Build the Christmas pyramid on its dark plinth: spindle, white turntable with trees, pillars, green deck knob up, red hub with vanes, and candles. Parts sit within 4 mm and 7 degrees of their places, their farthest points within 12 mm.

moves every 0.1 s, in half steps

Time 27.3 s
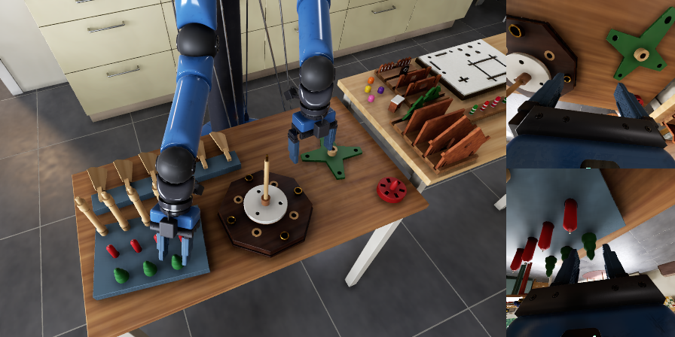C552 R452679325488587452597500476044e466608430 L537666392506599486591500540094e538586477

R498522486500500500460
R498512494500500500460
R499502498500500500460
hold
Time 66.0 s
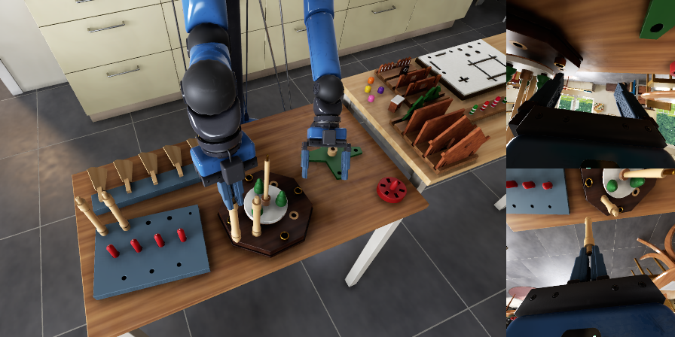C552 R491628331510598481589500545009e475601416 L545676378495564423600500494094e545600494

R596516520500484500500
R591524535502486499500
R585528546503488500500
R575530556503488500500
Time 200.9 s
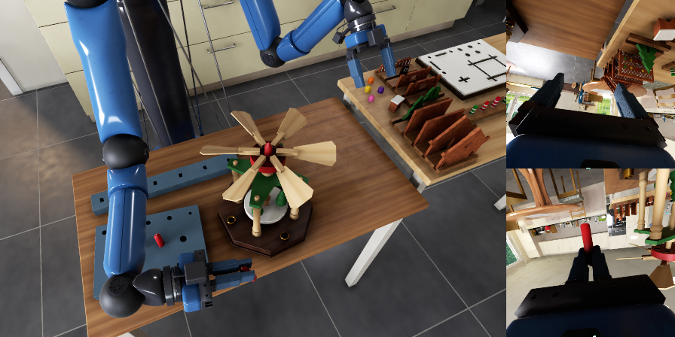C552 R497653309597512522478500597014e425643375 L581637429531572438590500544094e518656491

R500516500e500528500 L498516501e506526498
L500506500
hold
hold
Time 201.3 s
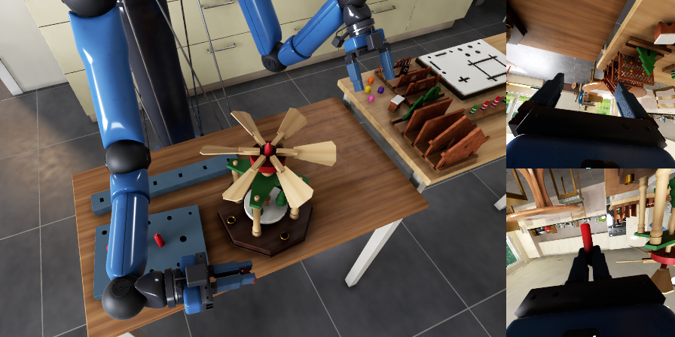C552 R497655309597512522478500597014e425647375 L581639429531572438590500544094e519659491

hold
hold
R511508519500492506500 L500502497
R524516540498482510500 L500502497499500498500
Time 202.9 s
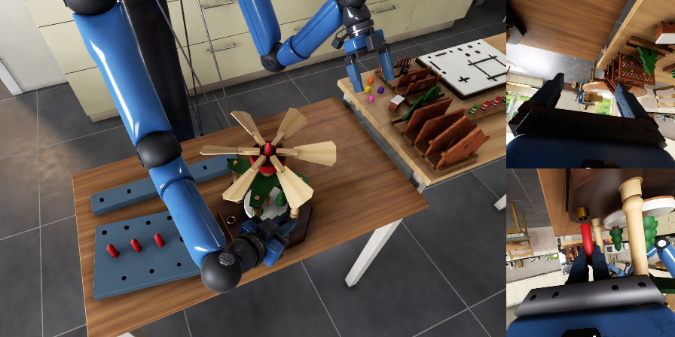C552 R519669344562542566427500568014e444642376 L581640428531572437590500544094e518659491

R500510500
R500522500
R500526500
R500524500
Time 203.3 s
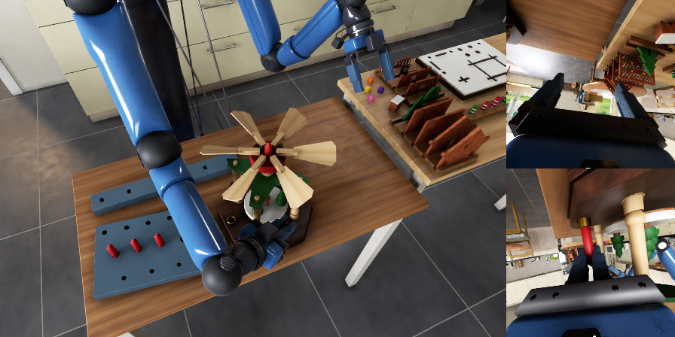C552 R519673344562542566427500568014e444642375 L581640428531572437590500544094e518659491

R498524501
R498524501
hold
R498520501
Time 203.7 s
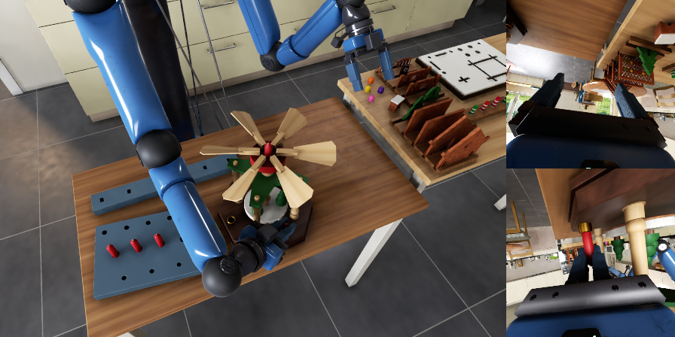C552 R519675345562542566427501568014e445641375 L581640429531571437590500544094e518659491

hold
hold
R500510500 L500512503505494503500
R500502500500500503514 L498522510511488507500
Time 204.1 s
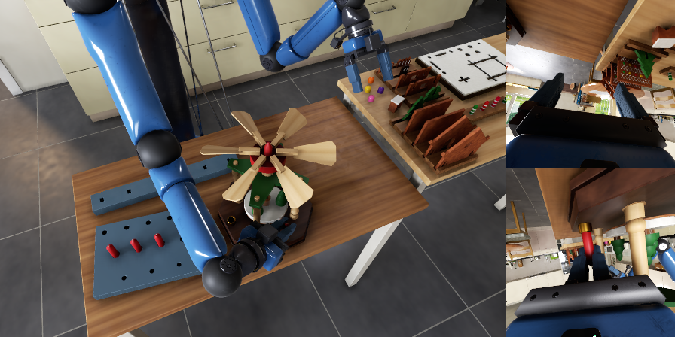C552 R519675344562542566427501568014e445641375 L581642429532574440588500547094e518659491

R500500500500500503500 L496522511511488507500
R499498498 L495516510510490505500
R488490489 L497508508
R478482477500502500510
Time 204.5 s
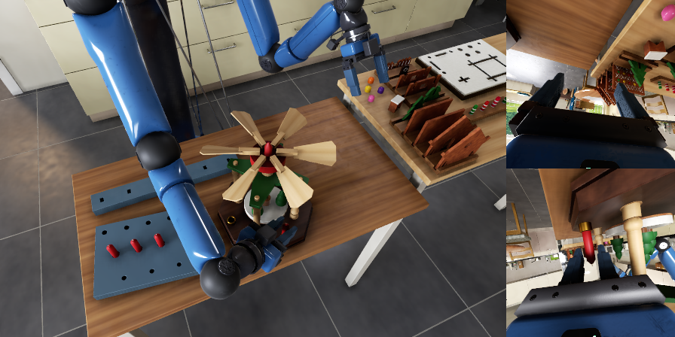C552 R517674343562542566427500568035e444641375 L580645431533578446585500552094e516659491

R472478471500504500500
R475478471498506501500
R479476476497516503500
R483472480497528505500
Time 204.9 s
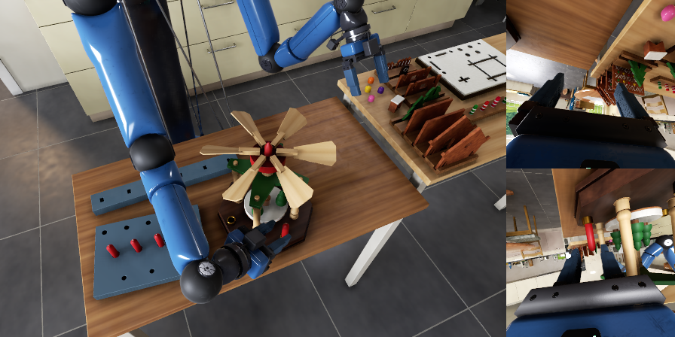C552 R512669337567544559434500575038e441642374 L580645431533578446585500552094e516659491

R483464480495538507500
R482460479495540507500
R484468482497532505500
R490478488497522503500
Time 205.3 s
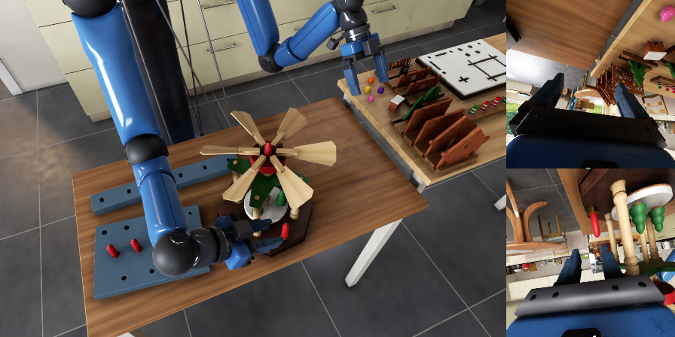C552 R509661332578550538456500590038e434650382 L580644431533578446585500552094e516659491

R495490494500512500500
hold
hold
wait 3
L502500499
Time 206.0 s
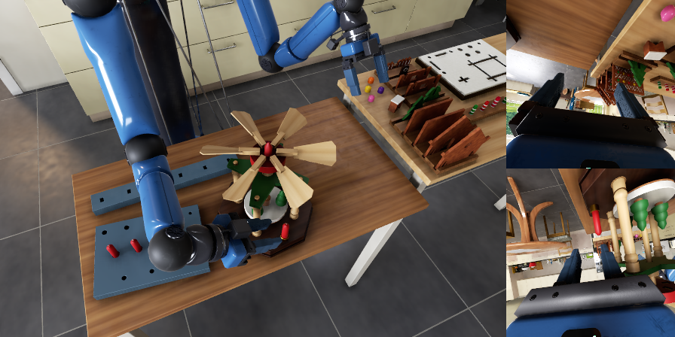C552 R508660332579549536459500591038e433651383 L580644431533578446585500552094e516659491

hold
hold
hold
B497499497
B489495488
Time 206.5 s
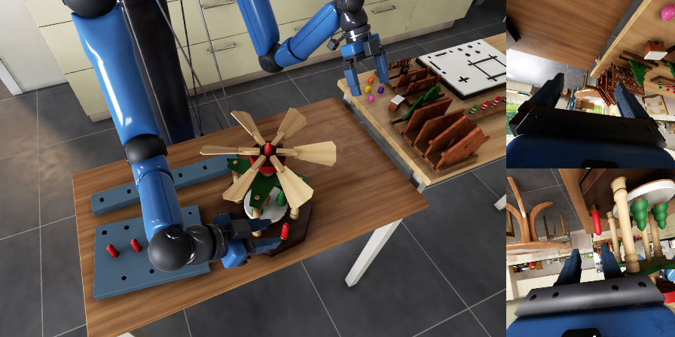C552 R508661332579549536459500591038e433651383 L580645431533578446586500552094e516659491

B478490475
B467486463
B457483453
B450480446
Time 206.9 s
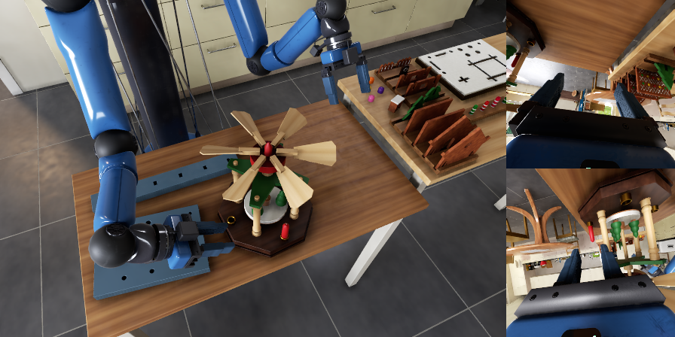C552 R478661330583549527469499595038e408651389 L560645421527578443591500542094e503659487

B446479441
B445479439
B446480439
B450481443
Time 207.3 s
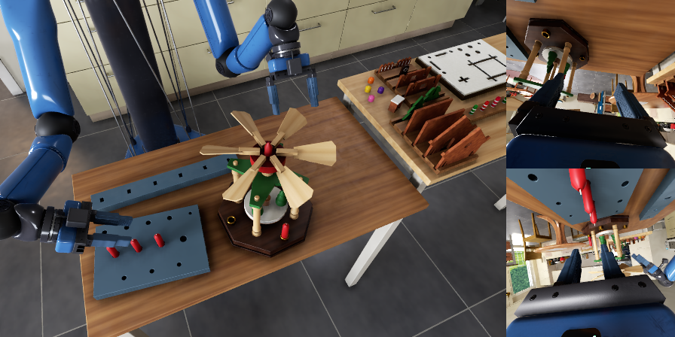C552 R424660336586549511487500599038e368651406 L522644409516578439597500525094e479659485

B455482450
B463485459
B473489469
B485494481
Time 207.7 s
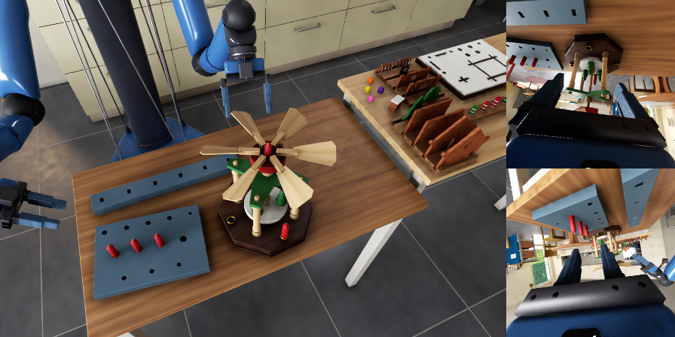C552 R388660346587549500500500600038e341651423 L494644406508577437599500512094e462659487

hold
hold
hold
hold
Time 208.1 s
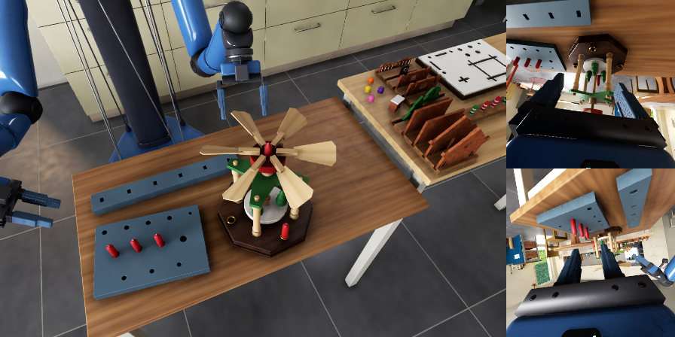C552 R387661346587549499502499600038e340651424 L494645405507578437599500511094e461659487

hold
hold
hold
hold
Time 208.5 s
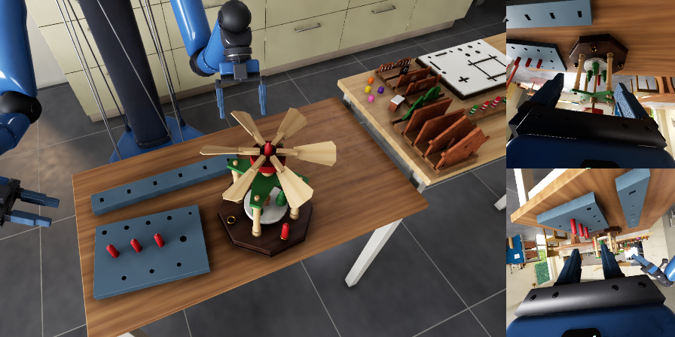C552 R386660346587549499502500600038e339651424 L493644406507577437599500511094e461659487

hold
hold
R515502500499508502500
R536508499500518504500
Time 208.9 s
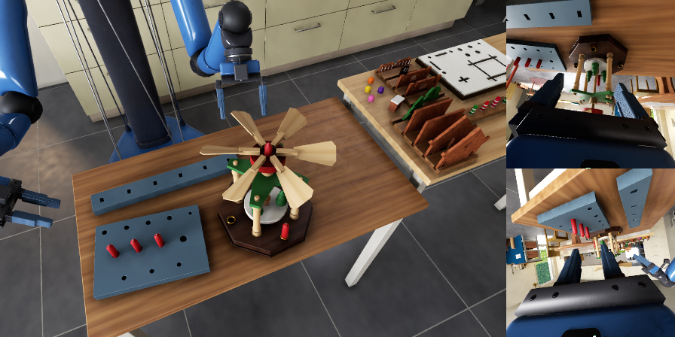C552 R387661346587550497504500600038e340652425 L493645405507578437599500511094e461659487

R555514499500528509500
R567516497501534512500
R578518498503540512500
R587518497503546512500
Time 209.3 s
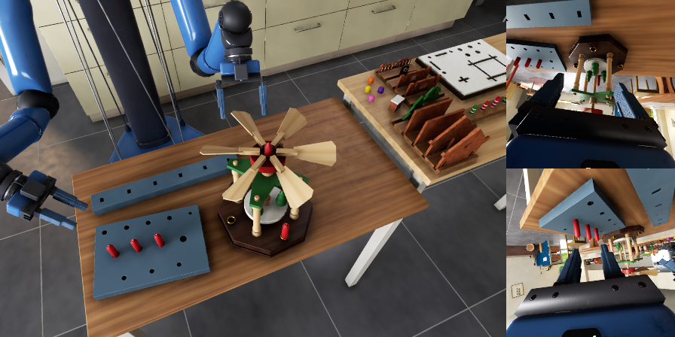C552 R402664346579557477529499596038e347657435 L493645406507578437599500511094e461659487

R589520498504548511500
R586520499506548511500
R586520499508546512500
R585520497507544510500
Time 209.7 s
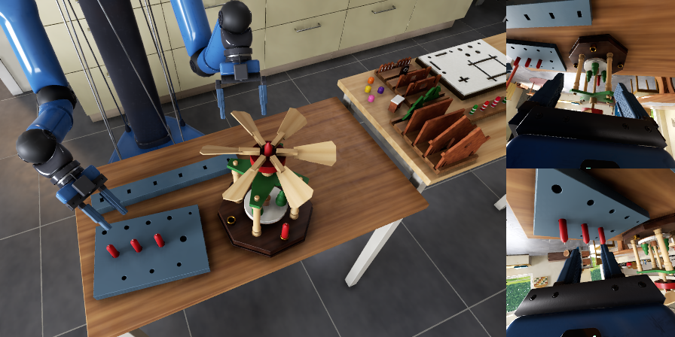C552 R421669345561565454561500579038e357659441 L493645406507578437599500511094e461659487

R574518496507538508500
R561516497506532507500
R546512496505522504500
R530508496504512502500
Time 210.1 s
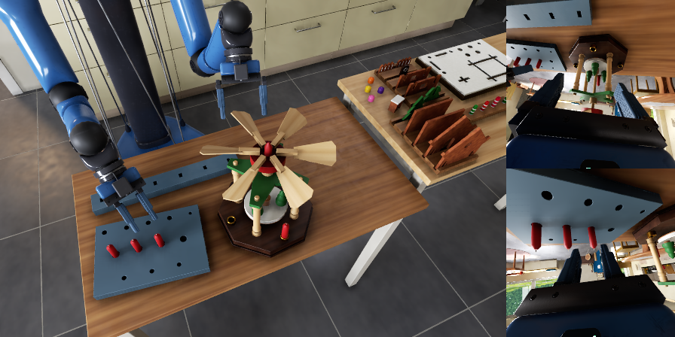C552 R435673344545570444578500563038e366656440 L493645405507578437599500511094e461659487

R515502496502506501500
hold
hold
hold
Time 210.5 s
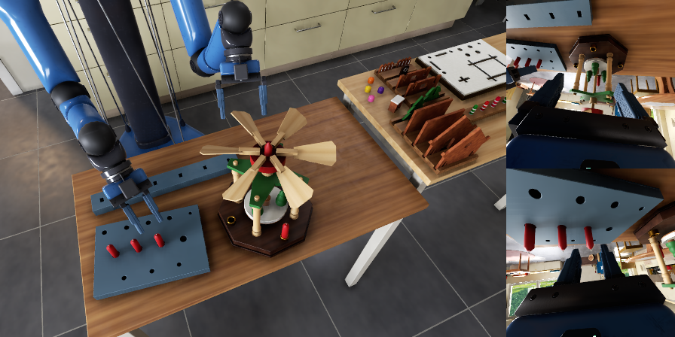C552 R437673344543571444580500560038e368655439 L493645405507578437599500511094e461659487

R503514493
R507530485
R511534481
R514534478
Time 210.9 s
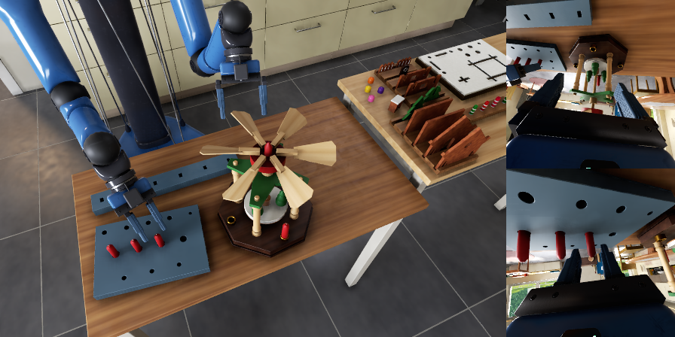C552 R439679340543571444580500561038e368654438 L493645405507578437599500511094e461659487

R515528481
R511520485500500500462
R505510494
R501502498
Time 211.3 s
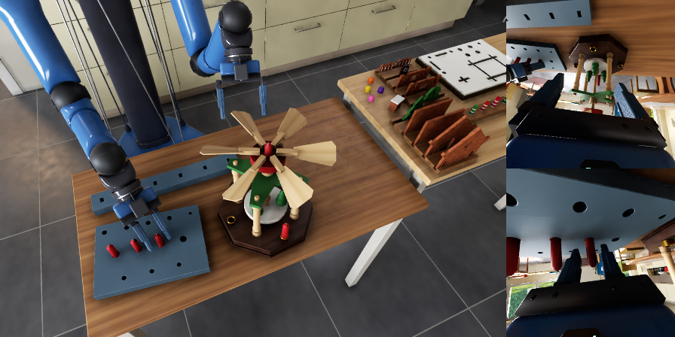C552 R441683338543571444580500561038e370652435 L493645405507578437599500511094e461659487

hold
hold
hold
R500498500
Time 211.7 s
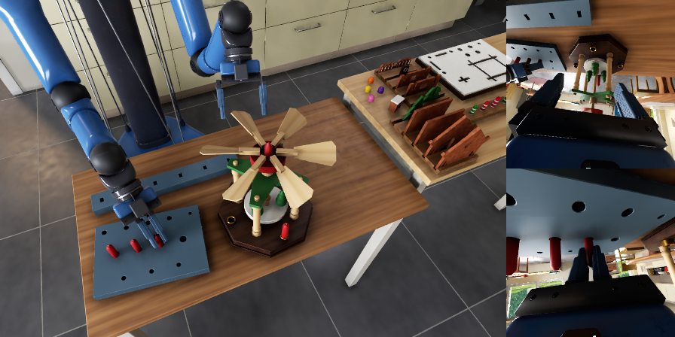C552 R442683338543571444580500561014e370652435 L493645406507578437599500511094e461659487

R500490500
R500480500
R500470500
R500460500
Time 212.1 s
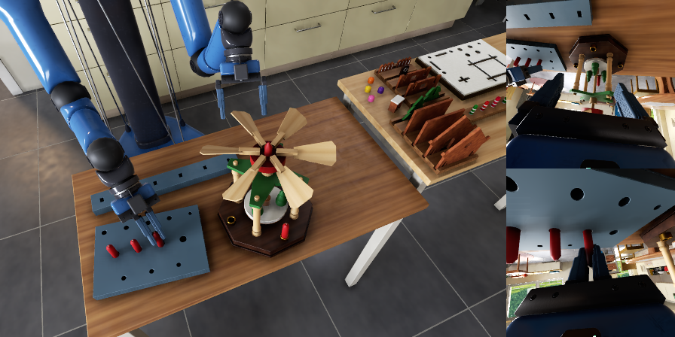C552 R442678338543571444580500561014e371652435 L493645405507578437599500511094e461659487

R504454502500498500500
R509454504500494500500
R520460509500486500500
R535468514500478500500
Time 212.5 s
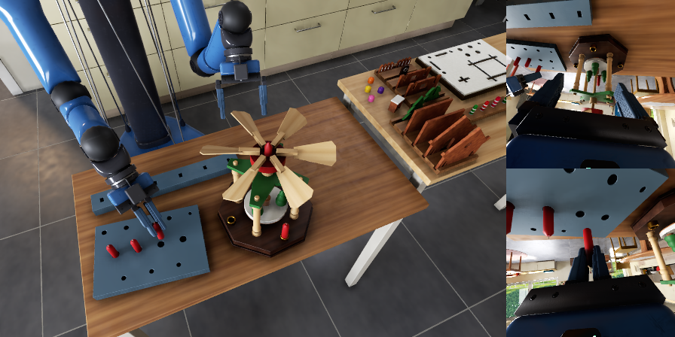C552 R445669339547571447575500567014e372650433 L493645405507578437599500511094e461659487

R555474518500468500500
R573480524500462500500
R584490527500462500500
R592502530500462500500
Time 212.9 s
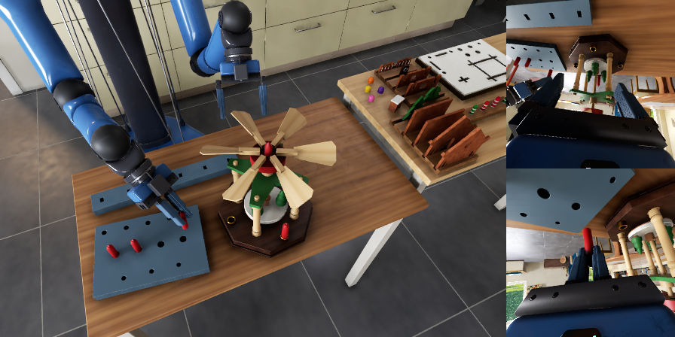C552 R462666344560571462554500584014e378645428 L493645405507578437599500511094e461659487

R592510529500464500500
R591514528500466500500
R578512526500470500500
R565510525501474498500
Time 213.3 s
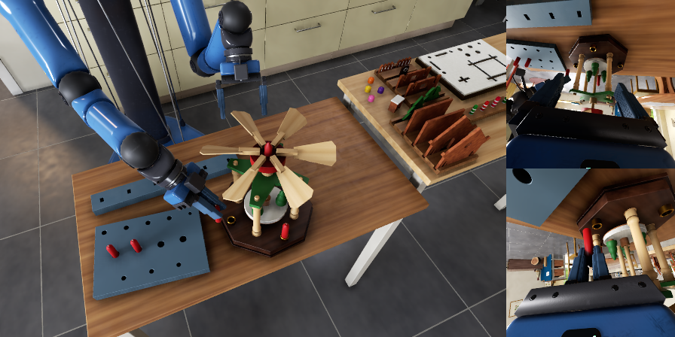C552 R480669350567571478531500595014e387636423 L493645405507578437599500511094e461659487

R547508517501480498500
R532504512500486500500
R515502507500492500500
R504500502
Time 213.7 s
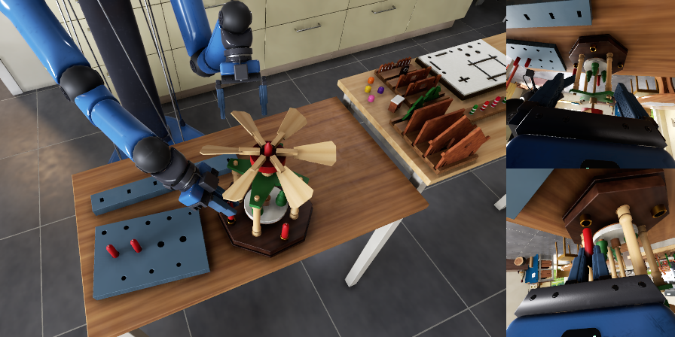C552 R486670353569571485522500598014e392630421 L493645405507578437599500511094e461659487

hold
hold
R497512501
R497524503
R497528501
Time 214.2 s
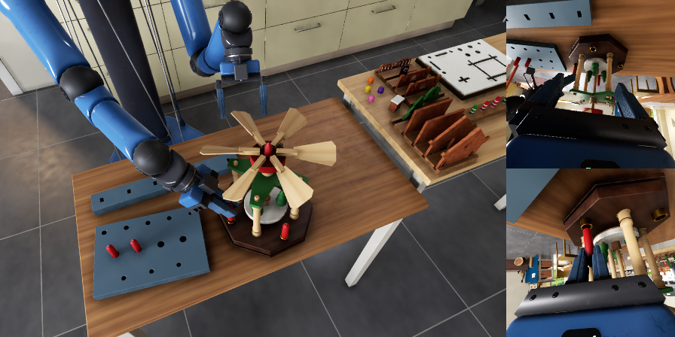C552 R486672353569571485522500598014e391630421 L493645406507578437599500511094e461659487

R497528501
R497528501
R497526501
R497520501
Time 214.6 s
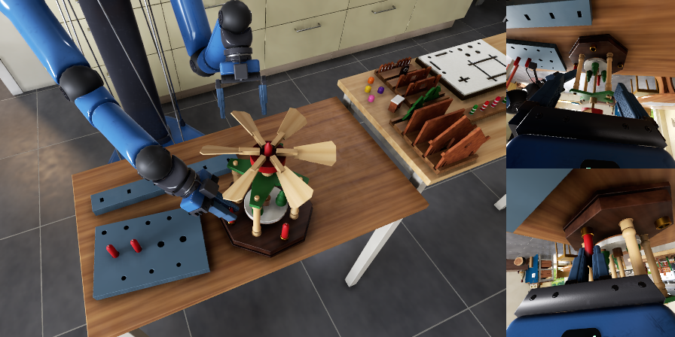C552 R486676353570570484522500597014e391630421 L493644406507577437599500511094e461659487

hold
hold
R498510499
R500502500501500503514
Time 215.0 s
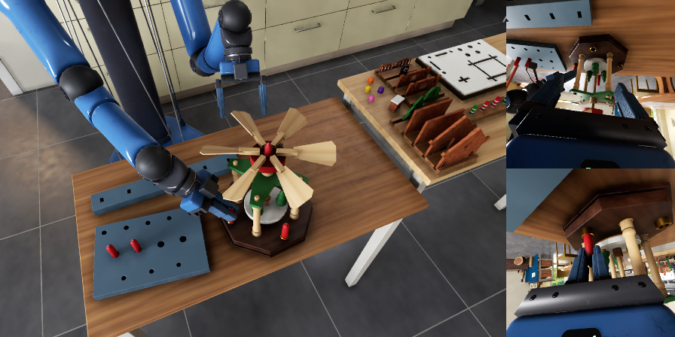C552 R486676353570570484522500598014e391630421 L493645406507577437599500511094e461659487

R500500500
R500498500499500502500
hold
hold
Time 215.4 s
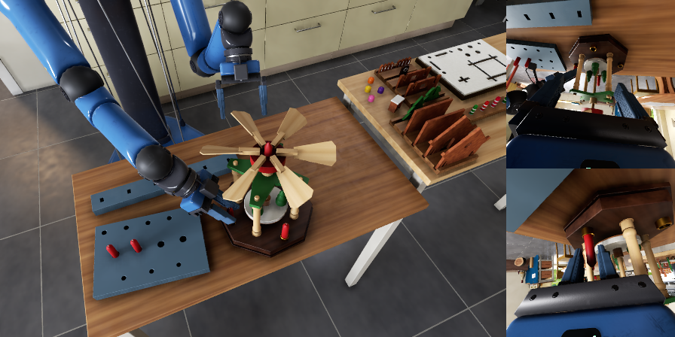C552 R486676352569571484522500597028e392630421 L493645405507578437599500511094e461659487

hold
R497498501
R485484504
R468470508
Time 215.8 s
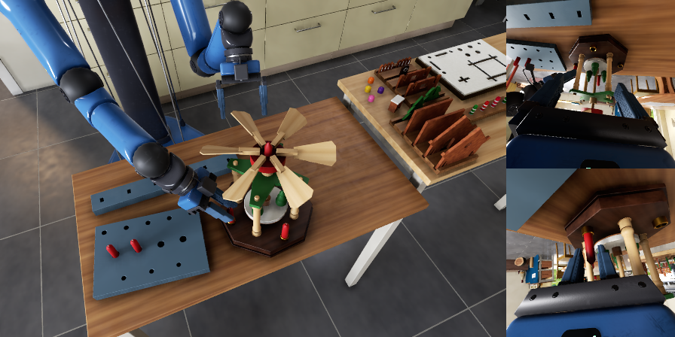C552 R484674353569571484522500597028e390632422 L493645405507578437599500511094e461659487

R450462508500502500500
R437460509500506500500 L496500498
R421458510501510503500 L484508491498502499500
R407460511501512503500 L468516479496506500500
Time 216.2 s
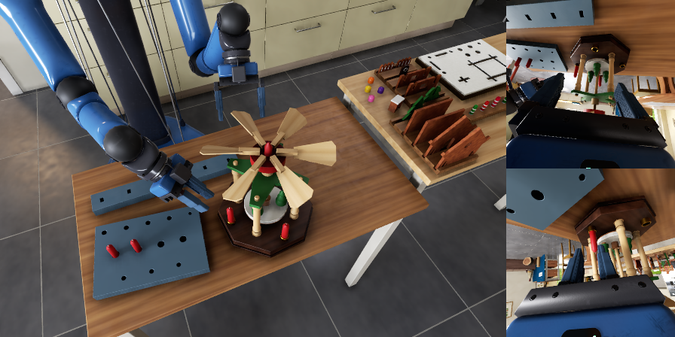C552 R468665355567571480528500596028e382642426 L491646404506577436600500510094e460660487

R401462510501514503500 L450524464494510499500
R397464509501514503500 L437532454494512499500
R397466509501512503500 L429536448494512499500
R397468509503512503500 L426536445494512499460
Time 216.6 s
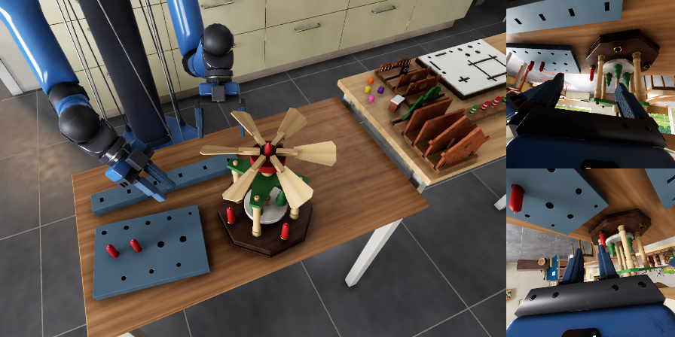C552 R446657358564573474537500593028e371650432 L477653393501574433600500501094e454661489

R397470509503512503500 L426536440493512501460
R397474509503512503500 L427534438493512501460
R397474509503512503500 L430530436496512500500
R397472509503512503500 L432526432496510500460
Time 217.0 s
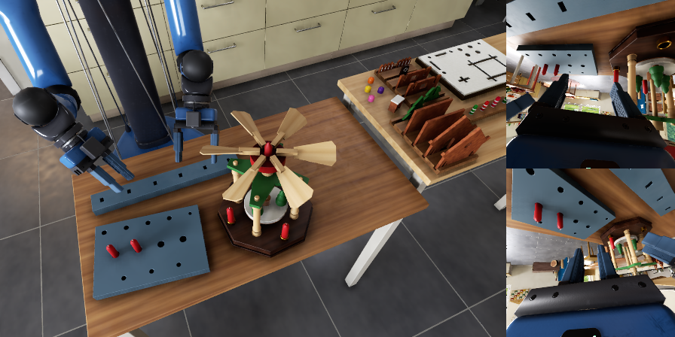C552 R423651360559575469546500589028e362655435 L461661379495571430600500492071e449661487

R397474509501512503500 L434524427497510501460
R397474510501512503500 L435522425498508499500
R404474509503512503500 L437520426498508499500
R415476508503510503500 L437520426499508502500
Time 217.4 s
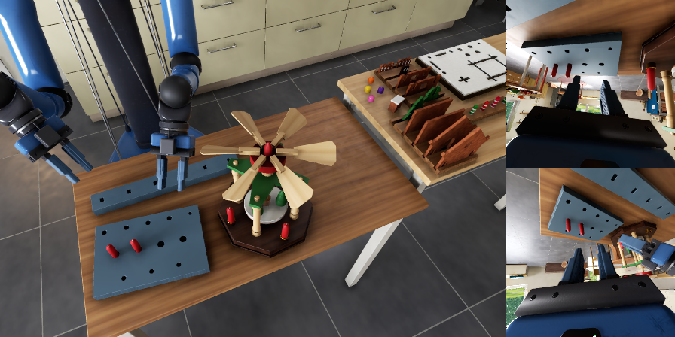C552 R401645362555576465554500584028e354657437 L446666363490571430599500486038e446658478

R436484506501508503500 L438520424499508502500
R457490503502506501500 L437522426500508500500
R478494501 L441520432500508500500
L449518442500506500500
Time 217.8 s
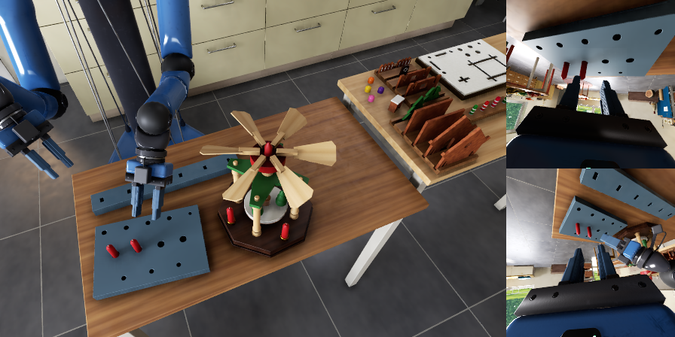C552 R393643363553577464557499582028e351657437 L433671347486571431598500480038e442652466

R500498500499500502500 L462512457500504500500
L476506471
L490502484
R500500500
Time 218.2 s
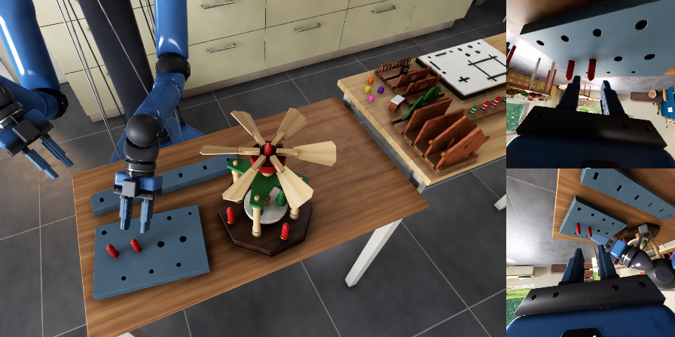C552 R393643363553577463557500582028e351657436 L428673342485571431598500479038e440648460

hold
hold
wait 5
L499514493
L497528483
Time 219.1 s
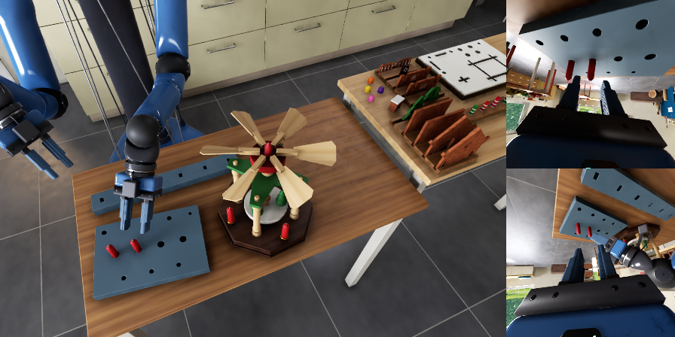C552 R393643363553577463557500582028e351657436 L428674341485571431598500479038e440647460

L495534476
L495534472
L494530475
L496520480
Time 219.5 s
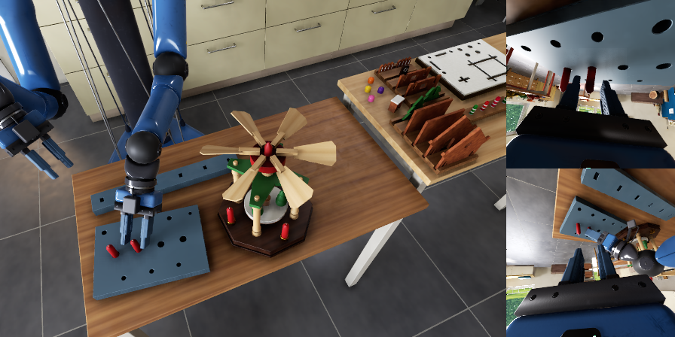C552 R393643362553577463557500582028e351657436 L427682335485571431598500478038e439644456

L498510490
hold
hold
L500500500500502500462
